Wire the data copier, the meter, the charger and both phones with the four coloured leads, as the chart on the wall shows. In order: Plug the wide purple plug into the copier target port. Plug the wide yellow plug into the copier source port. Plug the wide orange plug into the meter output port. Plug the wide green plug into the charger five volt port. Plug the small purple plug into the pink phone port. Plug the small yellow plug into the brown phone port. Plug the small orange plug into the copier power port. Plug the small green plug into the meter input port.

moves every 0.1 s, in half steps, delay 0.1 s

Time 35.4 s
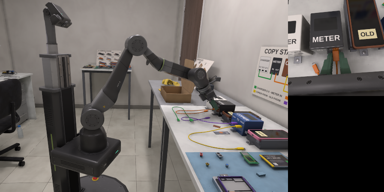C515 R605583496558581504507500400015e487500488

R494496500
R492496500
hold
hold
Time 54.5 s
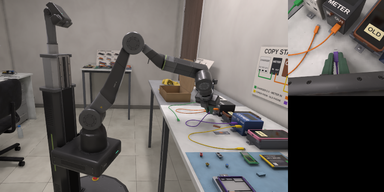C515 R592580482540582542572500431011e483496473

R515464417500528500500
R520482401500532498500
R518494395500534498500
R518500395500536500500
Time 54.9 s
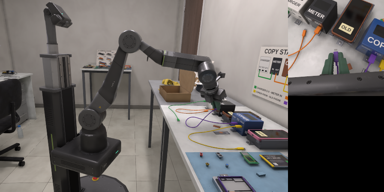C515 R596574464548581533557500418011e483496468

R518500393500536500500
R518498393500536500500
R518500393500536500500
R518500395498536500500
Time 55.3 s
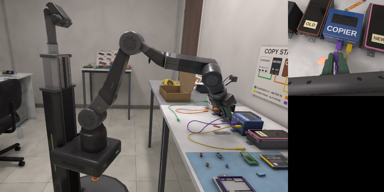C515 R601574437555581518529501404011e486499462

R518502401498536498500
R519516423500528498500
R522532447500518500500
R521540475498510500500
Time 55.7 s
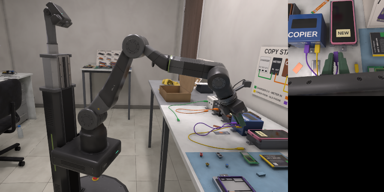C515 R605577421558581506510501401011e492503457

R516538493
R506520500
R500506500
R498498502
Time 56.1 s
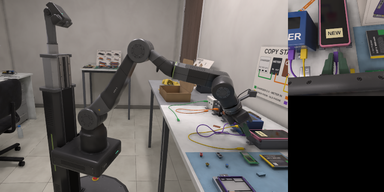C515 R608583419558581504507500400011e495505456

hold
hold
hold
hold
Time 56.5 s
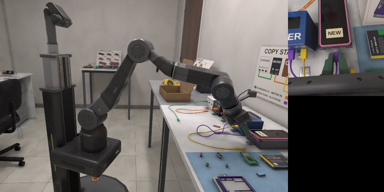C515 R608583419558581504507500400011e495505456

hold
R506498500
R514500501
R518500501
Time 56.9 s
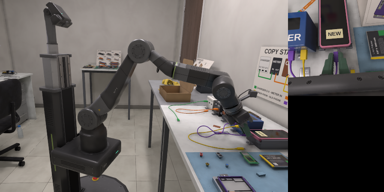C515 R610583419558581504507500400011e496506456

R518500503
R522504503
R526504503500500498500
hold
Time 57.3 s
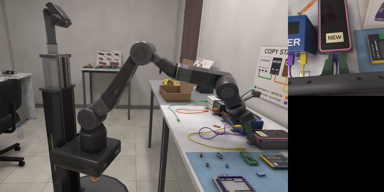C515 R611583419556583505507500400011e499508455

hold
R508502500
R498498500
hold
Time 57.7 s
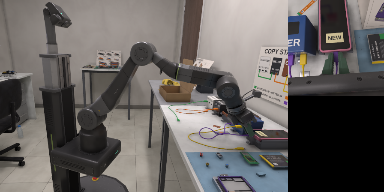C515 R611583419558582504507500400011e498507456

R498498502
hold
hold
R498498502500500500510
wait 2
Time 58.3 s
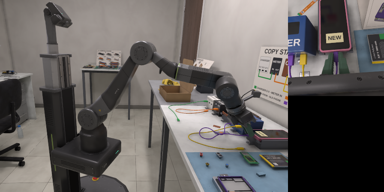C515 R611583419558582504507500400021e498507456

R498498500
R492486498
R480464497
R460452488
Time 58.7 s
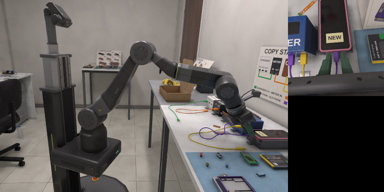C515 R610581419558582504507500400021e495505456

R437460473500500498500
R420478459
R416496454
R428506457500498500500
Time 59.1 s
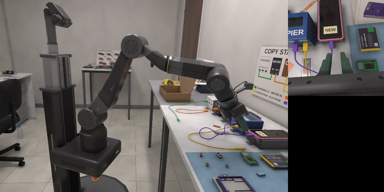C515 R594575411559581504507500400021e483498455

R443508468
R465504481
R484502491
hold
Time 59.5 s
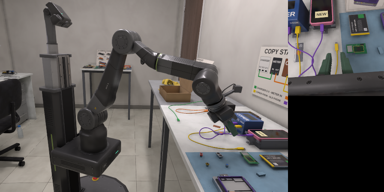C515 R586576406559581505508500400021e479496453

R498498502
hold
hold
hold
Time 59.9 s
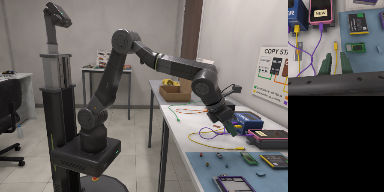C515 R586576406558581505508500400021e479496453

R500498502
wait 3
R510516502
R524532505
R534544505
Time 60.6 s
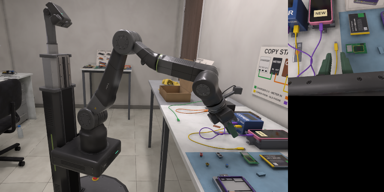C515 R588580407558581505508500400021e482498452

R534548503
R532546503
R526538505
R520526505
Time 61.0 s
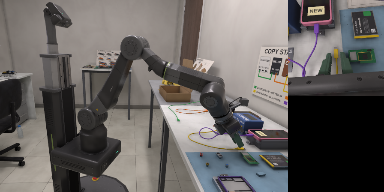C515 R596590407558581505508500400021e490503450

R512518502
R506508500
hold
hold
R498500500500498500480
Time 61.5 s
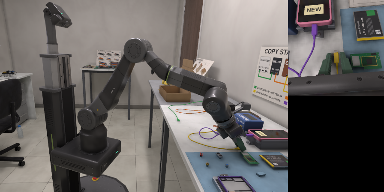C515 R598592407558581505508500400021e492505450

hold
hold
hold
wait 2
R500472502
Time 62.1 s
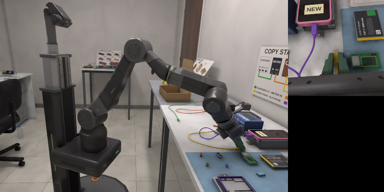C515 R598592407558581505509500400011e492505450

R500442502
R498422502
R498414502
R498412508
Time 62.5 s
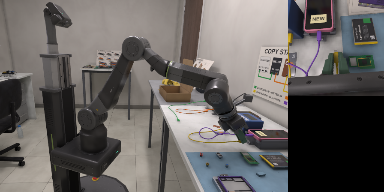C515 R598577408558581505509500400011e488501452

R499416520
R500434548
R501456576
R500478596500502500500
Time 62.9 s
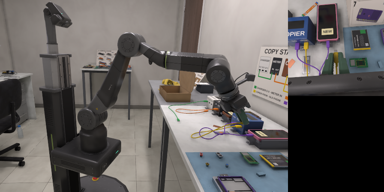C515 R598564415558581505509500400011e483498458

R500492604
R502500606
R502500606
R500500606
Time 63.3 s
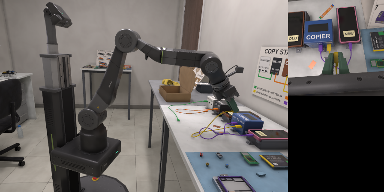C515 R599563437558581504508500400011e479494467

R500498604
R502498604
R500500604
R502508594
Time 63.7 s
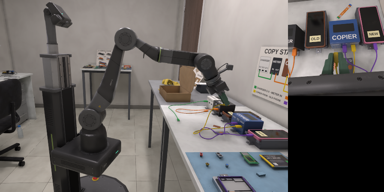C515 R599563464558581504508500400011e476493475

R503520578
R506536550
R507548524
R510556506
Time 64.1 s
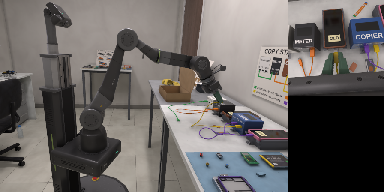C515 R601569475558581505508500400011e479494479

R510558500
R508552500
R504544500
R500524500
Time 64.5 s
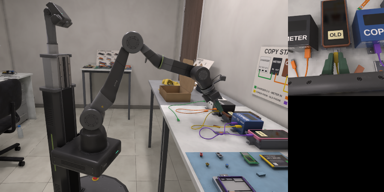C515 R603581476558581505508500400011e485497480

hold
R498498498500502500500
hold
hold
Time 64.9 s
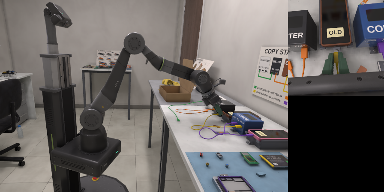C515 R604583476558581504507500400011e485498480

hold
hold
hold
R498498498
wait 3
R506496498
R514496499500500502500
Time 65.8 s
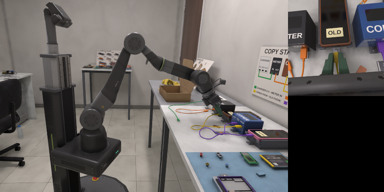C515 R605583475558581504507500400011e486498480

R516500501
R516500503
R516502503
R522504501
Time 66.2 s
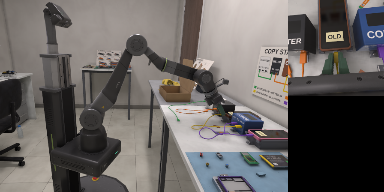C515 R607583476557582504507500400011e489500480

hold
hold
R502500500
R492496500
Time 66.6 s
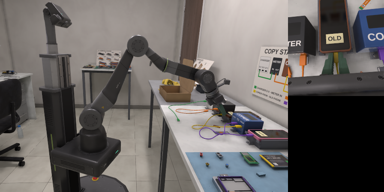C515 R608583476557582504507500400011e489500480

hold
R492496500
hold
hold
R494496500500500500510
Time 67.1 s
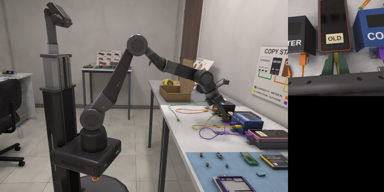C515 R608583476558581504507500400011e488499480

hold
hold
hold
hold
hold
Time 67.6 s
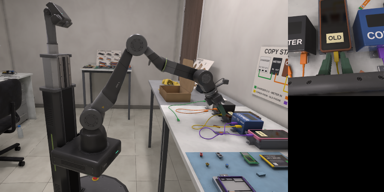C515 R607583476558582504507500400021e488499480

R494488500
R482466499
R469454515500494500500
R456456542500484500500
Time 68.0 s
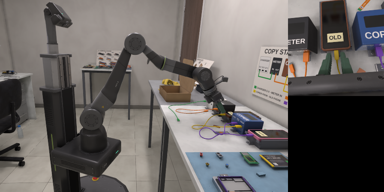C515 R603576478558582506510500401021e483497480

R451474566500474500500
R451492580500468500500
R454506584500468500500
R456506584500468498500
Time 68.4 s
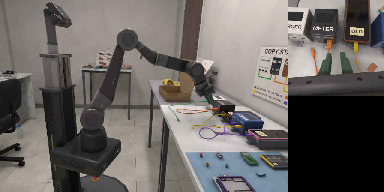C515 R594575494555582517530500405021e475493482

R461504572500472500500
R470504555502480500500
R481502533502488500500
R489500514500494500500
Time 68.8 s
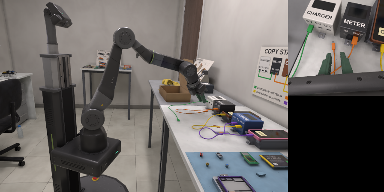C515 R588576506553581526544500410021e472492484

hold
hold
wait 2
R510514504
R522532511
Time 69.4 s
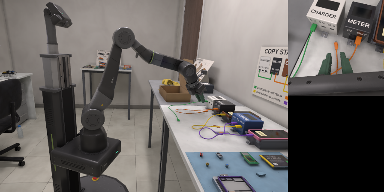C515 R588577507552581526545500411021e473492485

R529546515500498500500
R531548515
R527544513
R523536513
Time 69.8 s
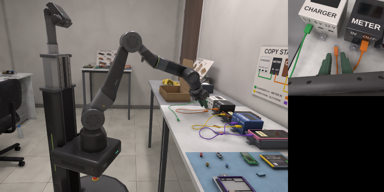C515 R596589511552581526546500411021e483497488

R516526509
R510518506
R504508502
hold
